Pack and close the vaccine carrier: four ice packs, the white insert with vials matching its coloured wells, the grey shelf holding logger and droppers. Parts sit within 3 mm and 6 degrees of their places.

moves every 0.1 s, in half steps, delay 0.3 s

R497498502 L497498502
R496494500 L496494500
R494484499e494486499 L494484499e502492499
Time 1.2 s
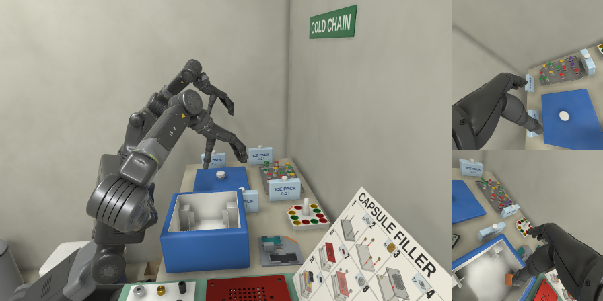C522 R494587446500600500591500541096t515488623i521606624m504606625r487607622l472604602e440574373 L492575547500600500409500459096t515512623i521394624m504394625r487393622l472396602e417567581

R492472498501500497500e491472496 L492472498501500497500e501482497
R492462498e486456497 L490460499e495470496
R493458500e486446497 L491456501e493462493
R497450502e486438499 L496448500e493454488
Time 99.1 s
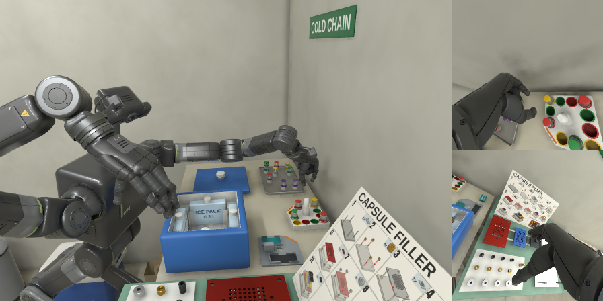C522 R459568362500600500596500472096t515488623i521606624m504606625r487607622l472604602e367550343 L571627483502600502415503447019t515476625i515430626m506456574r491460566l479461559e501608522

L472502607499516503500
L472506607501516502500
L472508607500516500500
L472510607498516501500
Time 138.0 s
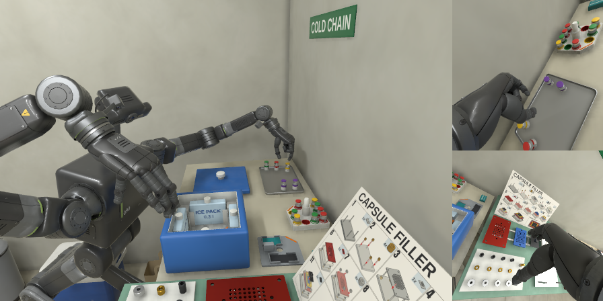C522 R459568362500600500596500472096t515488623i521606624m504606625r487607622l472604602e367550343 L561628542500600500415500552018t515476625i515430626m506457574r490460566l479461559e474609571

L489528582500496500500
L492530559
L495530531
L498520513
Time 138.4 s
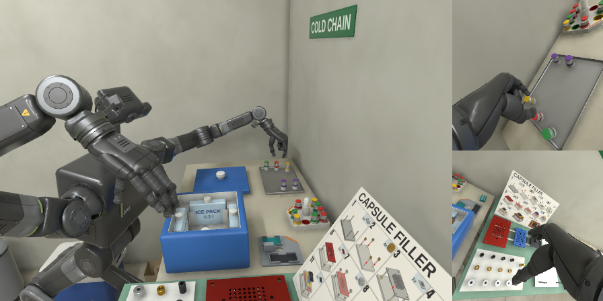C522 R459568362500600500596500472096t515488623i521606624m504606625r487607622l472604602e367550343 L559633563500600500413500550018t515476625i515430626m506457574r490460566l479461559e467609577

L498506501
hold
hold
hold
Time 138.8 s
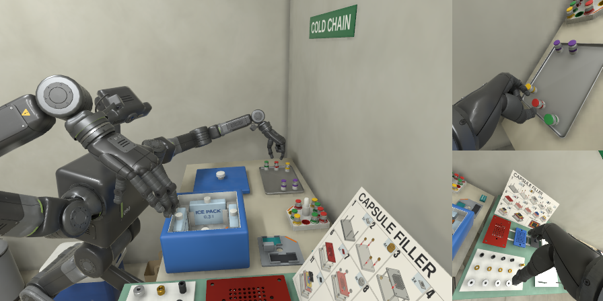C522 R459568362500600500596500472096t515488623i521606624m504606625r487607622l472604602e367550343 L558639569500600500413500549018t515476625i515430626m506457574r490460566l479461559e464609578

hold
hold
L500496496
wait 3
L498510497499498498500
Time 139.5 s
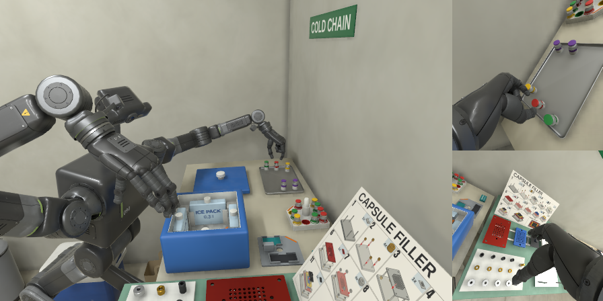C522 R459568362500600500596500472096t515488623i521606624m504606625r487607622l472604602e367550343 L558639569500600500413500549018t515476625i515430626m506457574r490460566l479461559e464609578

L497522495t500496500i500504500
L498528497t500494500i500506500
L499524498i500507500
L497516499t500495500i500507500
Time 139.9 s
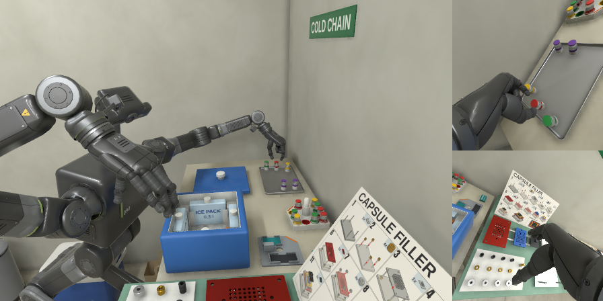C522 R459568362500600500596500472096t515488623i521606624m504606625r487607622l472604602e367550343 L558641569500600500412500548018t515476625i515430626m506457574r490460566l479461559e464610579

Lt500495500i500507500
Lt500499499i500503499
Lt500495499i501506498r500500499
Lt501490497i502510496m500500497r500500497l500499498
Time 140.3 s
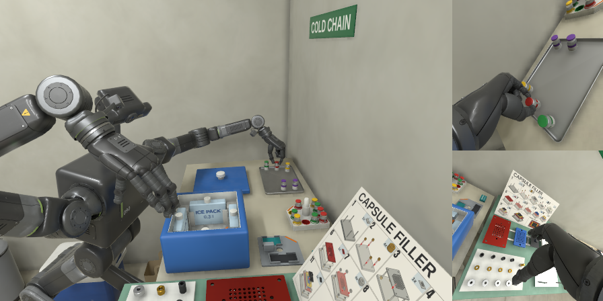C522 R459568362500600500596500472096t515488623i521606624m504606625r487607622l472604602e367550343 L558645568500600499412501548009t515470625i515437626m506457574r490460566l479461559e462610579

Lt501487496i502512496l501500497
Lm500500497r500500497l501500497
L499484498m500500497r500500497l501500498
L500464496m500500497r500500497l500500498
